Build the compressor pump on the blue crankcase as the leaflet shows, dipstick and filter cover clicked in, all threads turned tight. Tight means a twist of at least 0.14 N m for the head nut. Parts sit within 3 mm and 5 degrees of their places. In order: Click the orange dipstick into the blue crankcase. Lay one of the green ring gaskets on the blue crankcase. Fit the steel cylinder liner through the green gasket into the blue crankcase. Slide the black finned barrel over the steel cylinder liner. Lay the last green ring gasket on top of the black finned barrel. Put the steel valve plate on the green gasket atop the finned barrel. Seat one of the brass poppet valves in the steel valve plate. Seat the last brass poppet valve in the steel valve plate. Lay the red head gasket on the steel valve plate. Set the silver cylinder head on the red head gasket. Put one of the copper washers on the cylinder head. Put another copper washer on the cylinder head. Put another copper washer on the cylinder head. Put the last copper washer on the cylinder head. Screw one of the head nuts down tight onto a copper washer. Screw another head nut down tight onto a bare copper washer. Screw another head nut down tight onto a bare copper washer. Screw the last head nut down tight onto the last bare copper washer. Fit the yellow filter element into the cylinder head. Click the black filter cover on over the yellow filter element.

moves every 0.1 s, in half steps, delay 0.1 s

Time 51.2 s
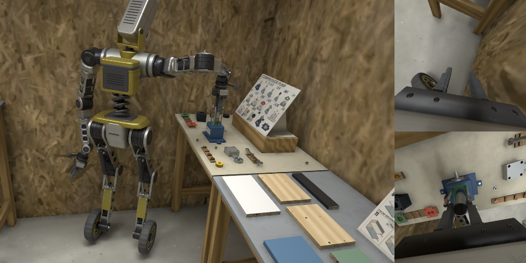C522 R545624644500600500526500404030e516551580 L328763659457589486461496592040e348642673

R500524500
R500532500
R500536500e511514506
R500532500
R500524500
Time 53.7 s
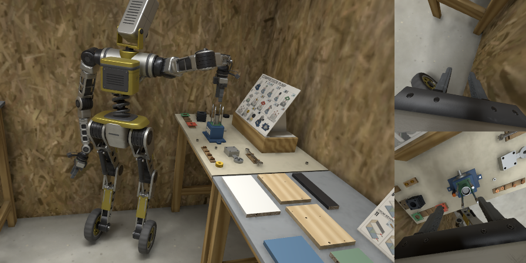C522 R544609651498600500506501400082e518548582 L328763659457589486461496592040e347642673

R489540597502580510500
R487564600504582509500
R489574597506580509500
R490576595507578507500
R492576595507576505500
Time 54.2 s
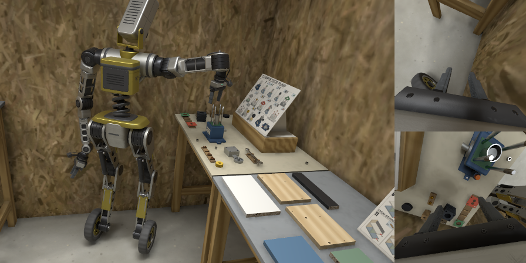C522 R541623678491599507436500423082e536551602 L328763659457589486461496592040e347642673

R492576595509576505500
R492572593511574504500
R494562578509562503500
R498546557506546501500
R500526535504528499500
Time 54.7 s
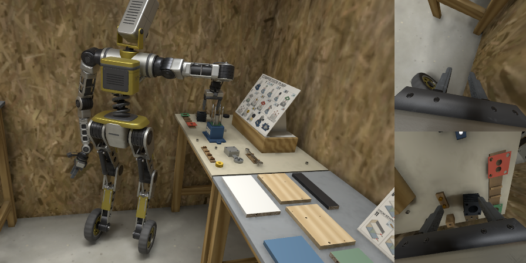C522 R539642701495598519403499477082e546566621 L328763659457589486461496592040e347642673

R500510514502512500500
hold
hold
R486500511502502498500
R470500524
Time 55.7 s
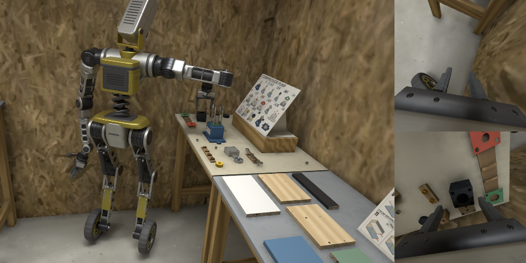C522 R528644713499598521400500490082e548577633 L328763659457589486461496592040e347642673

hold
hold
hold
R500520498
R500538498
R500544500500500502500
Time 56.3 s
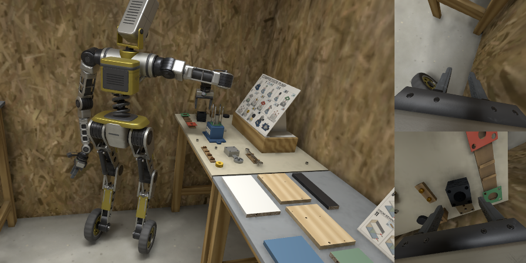C522 R527646714499598521400500491082e548579635 L328763659457589486461496592040e347642673

R500544498
R500534498
R500522500
R500510502
hold
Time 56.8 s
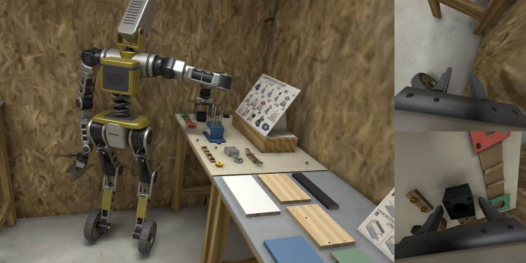C522 R527656714498598521400500491082e547582636 L328763659457589486461496592040e347642673

hold
R500500498500500500460
R500500498500500500460
R500500500500500500460
R500500500500500500490
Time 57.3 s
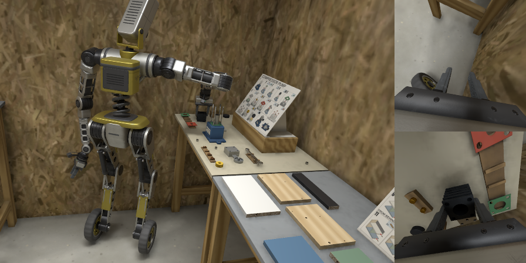C522 R527656714498598521400500491060e547582636 L328763659457589486461496592040e347642673

R500496500500500500490
R500474498500498500490
R503448491500494500500
R509430468502474500500
R515420436502452500500
R520414415502440500500
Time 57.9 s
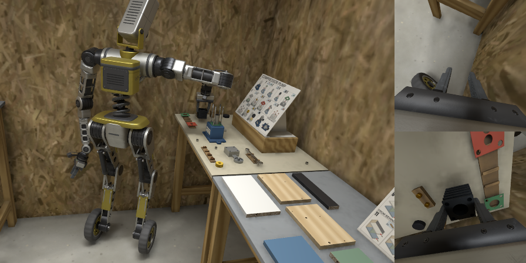C522 R528648710496598520402499482060e548576631 L328763659457589486461496592040e347642673

R520408409502434500500e473416407
R520404407500432498500
R520404407500434498500
R520404407500434500500
R522404409500434500500
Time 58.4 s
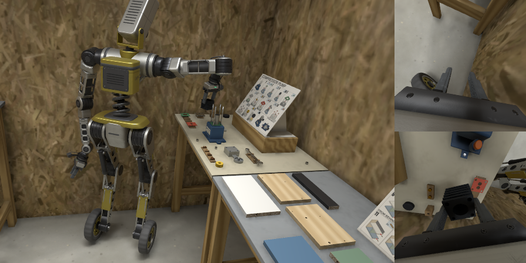C522 R533624686485598514430500429060e540555607 L328763659457589486461496592040e348642673

R524406406502432500500
R523414400502430500500
R527442390500424500500
R528474385500420500500
R524500406500434500500
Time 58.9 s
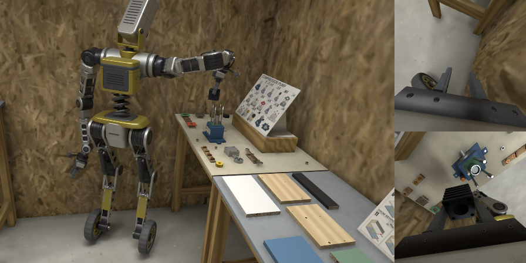C522 R539602658480598502490500400060e526550589 L328763659457589486461496592040e348642673

R515514436498456500500
R509510468498478500500
hold
hold
hold
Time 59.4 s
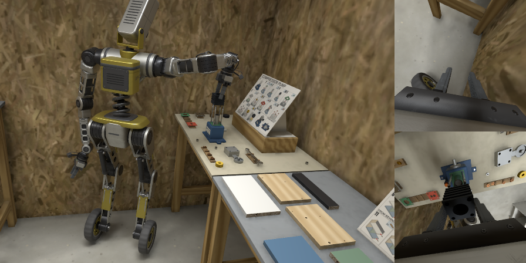C522 R543604643480598495526500403060e520552583 L328763659457589486461496592040e348642673

R507500503
R513504504500498500500
R509508503
R502510502
R498516500
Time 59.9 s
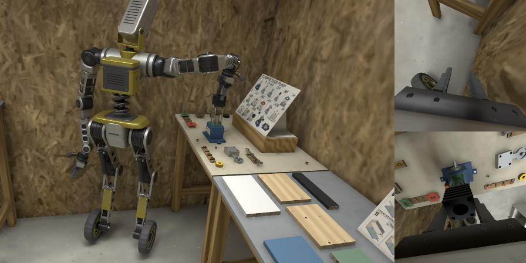C522 R545607644480598495527500404060e521552583 L328763659456589486461496592040e348642673

R498522500
R500530500
R500538500
R500540500
R500538500
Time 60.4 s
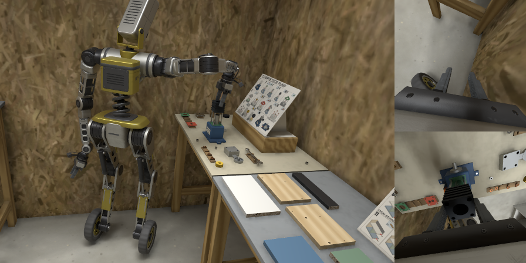C522 R545617644480598495527500404060e522553584 L328763659456589486461496592040e348642673

R498536500
R498534500e507512503
R500538500
R500544500
R500538498
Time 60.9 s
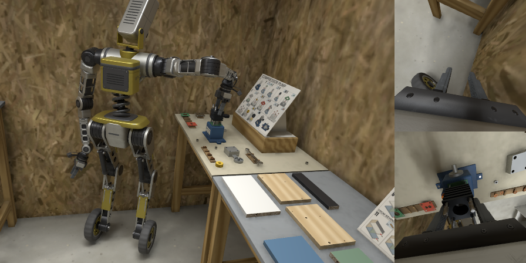C522 R545629644480598495527500404060e524556585 L328763659457589486462496592040e348642673

R500524498
R500510500
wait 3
R500494500500500500500
hold
hold
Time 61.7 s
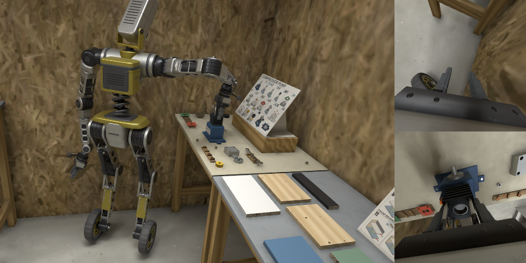C522 R545634644480598494527500404060e525556586 L328763659457589486461496592040e348642673

hold
R500500500500500500513
hold
hold
hold
R500490500
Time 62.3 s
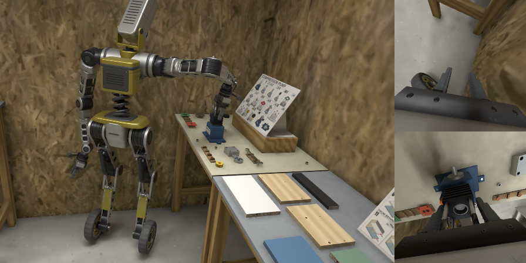C522 R545634644480598494527500404073e525556586 L328763659457589486461496592040e348642673

R498468500
R498446498
R500436500
R500434500
R500434500
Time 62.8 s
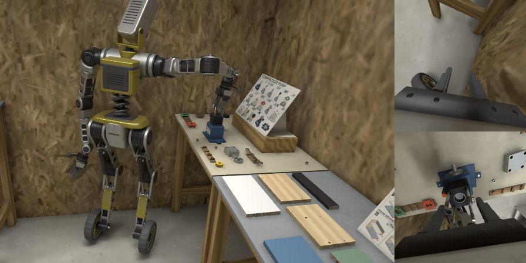C522 R545622644480598494527500404073e523555585 L328763659457589486461496592040e348642673

R497438507500504500500
R488452522500512500500
R473466545500524498500
R457480577501540494500
R448498597501552494500
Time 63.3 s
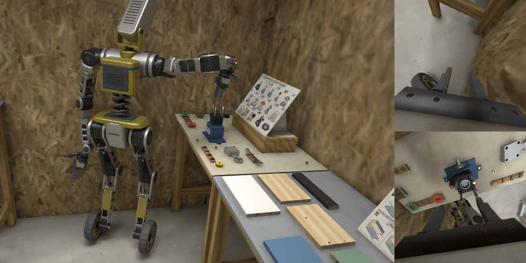C522 R541608651481598497513499401073e523552585 L328763659457589486461496592040e348642673

R445524601501556494500e551510556
R444546599499556494500
R446560597499554494500
R448568595499552494500
R449570592499552492500
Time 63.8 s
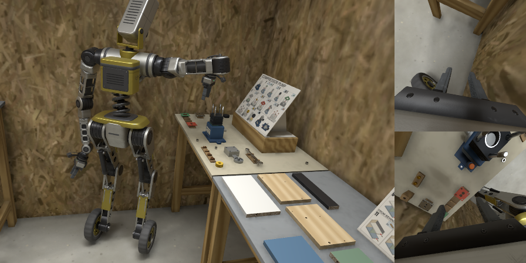C522 R526619678488599504462499407073e537555602 L328763659457589486461496592040e348642673

R449570590499552492500
R449570590497552494500
R449570590497552496500
R449570588497550494500
R450570586495550495500
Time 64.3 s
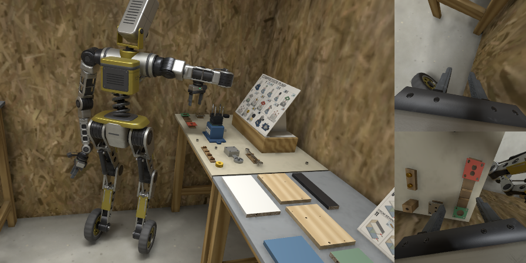C522 R512638704496600504423499436073e548577634 L328763659457589486461496592040e348642673

R450568586495550497500e467576609
R455560577495544497500e462558594
R465544557497532496500
R480528536500522498500
R493514516
